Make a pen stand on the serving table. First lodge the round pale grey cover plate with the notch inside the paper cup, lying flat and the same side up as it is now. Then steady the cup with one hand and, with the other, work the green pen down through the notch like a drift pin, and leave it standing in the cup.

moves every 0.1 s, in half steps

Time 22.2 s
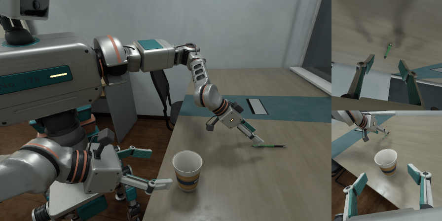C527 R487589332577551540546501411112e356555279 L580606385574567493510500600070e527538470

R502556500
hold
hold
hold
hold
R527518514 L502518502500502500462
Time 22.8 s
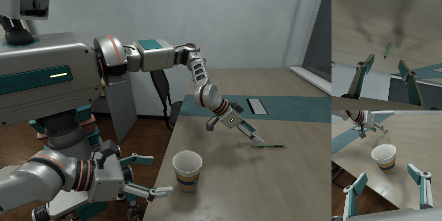C527 R487594332578550539545500411112e356560281 L580606385574567493509500600070e527538470

R556536527 L504534502500504500500
R583556543 L504550504
R593560546 L504552504500504500500
R585556543500500500500 L502542502498504498500
R571546536 L500534502
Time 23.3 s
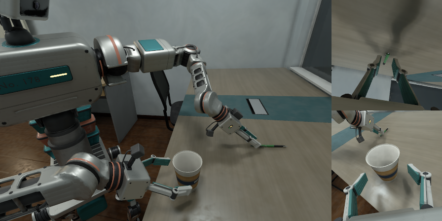C527 R501603339577550539545500411112e369565291 L581614386574567491512500599032e527540470

R546530524 L500522500
hold
R508504503
hold
hold
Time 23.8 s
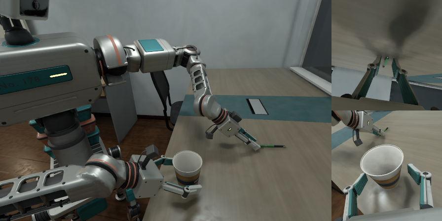C527 R507607343577550539545500411112e375567296 L581616386574566490513500599032e527540470

hold
R500500498500500500480 L500504500500500502490
L500504500500500502490
L500504500500500502490
L500502500500500502476
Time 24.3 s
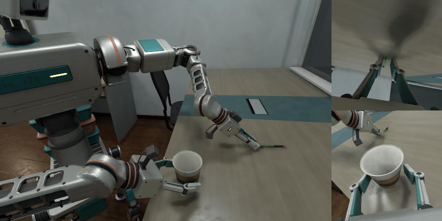C527 R507607342577550539545500411092e375567296 L581617386574566491513500599019e527540470

hold
R500500500
L500502500500500500500
hold
L500488498
L498462498500498502500
L492430495501494506500
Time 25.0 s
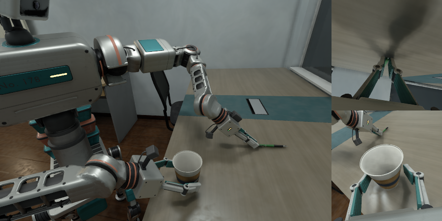C527 R507607342577550539545500411092e375567296 L581615386574567491512500599011e527540470

L479402490501486514500
L463390485502478526500
L448386478501468536500
L436382473500462544500
L430382468500460546500
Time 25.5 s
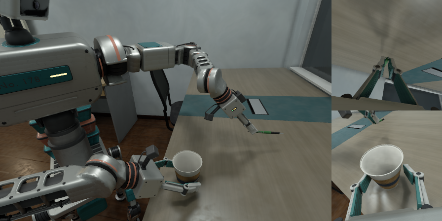C527 R507607342577550539545500411092e375567296 L573594383561579501496501600011e529538466

L427382466496458550500e527484412
L421386461492456551500e523468412
L417394459488452553500
L413406459483452555500
L413422459481450555500e508444454
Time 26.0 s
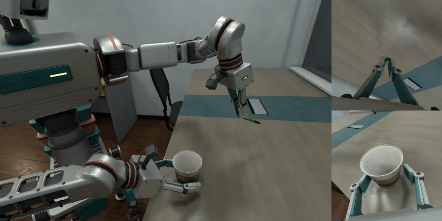C527 R507607342577550539545500411092e375566296 L557572375527596509465501594011e533532450

L413434459476450552500e502448480
L413440457472450550500e498462498
L413440457468448548500e497482512
L413446459464450547500e496498526
L415456455460450545500
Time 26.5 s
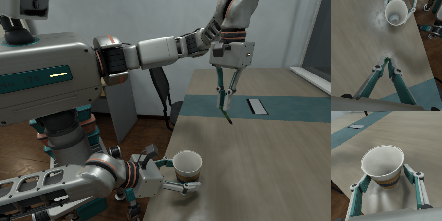C527 R507607343577550539545500411092e375567296 L539559367492599493434500575011e533525449

L415464455456450541500
L415472457455450536500
R500498502 L415484457451450534500
L417498455449450532500
L425506458452454526500
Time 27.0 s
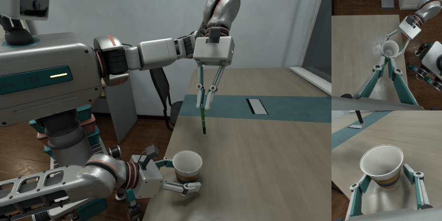C527 R507607342577550539545500411092e375567296 L522554357476587457412499547011e530529464

L437506465456460518500
L454504474467472511500
L475504486
hold
hold
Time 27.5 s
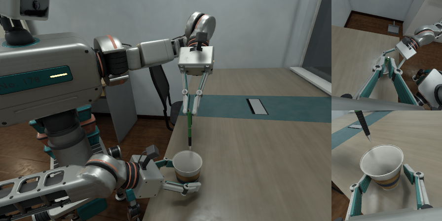C527 R507607343577550539545500411092e375567296 L513554352479573435404499530011e524530476

hold
L500502500500500500500
hold
R500500500500500500481
hold
hold
